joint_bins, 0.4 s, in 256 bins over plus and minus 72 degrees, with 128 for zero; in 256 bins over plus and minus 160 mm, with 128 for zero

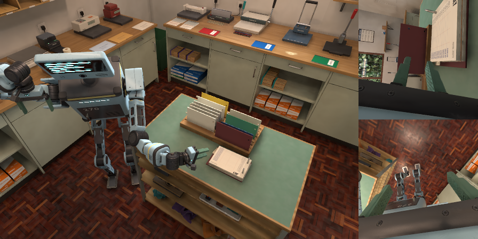R joints 164 40 -85 98 -49 115 -111, 382 -202 434, 0 0 -100, 0 -100 0, 110. L joints 82 -7 43 71 -110 -74 -23, 527 601 135, -31 93 -21, 3 -21 -98, 30. Torso joints 370. Base. Camera 1314 334 1166, -72 11 -69, 15 99 0

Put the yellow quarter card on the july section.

128 128 128 128 128 128 128 255 142 123 135 156 137 131 103 30 129 128 128 128
